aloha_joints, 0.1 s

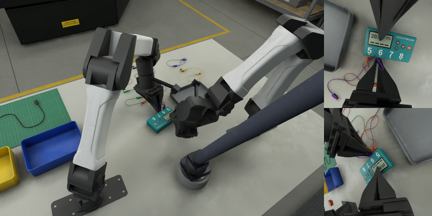R joints 82 -7 146 14 118 -85, 215 -37 37, 52 33 -79, -19 -85 -49, 0. L joints 45 38 81 69 77 60, 273 -14 18, -25 -6 -97, -28 96 2, 7. Camera -215 253 631, 59 -34 -73, -45 -89 6
[0.779, 0.672, 1.408, 1.207, 1.352, 1.044, 0.09, 1.439, -0.125, 2.553, 0.245, 2.061, -1.484, 0.00]

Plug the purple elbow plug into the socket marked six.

[0.806, 0.627, 1.458, 1.163, 1.399, 1.081, 0.03, 1.439, -0.126, 2.554, 0.245, 2.060, -1.484, 0.00]
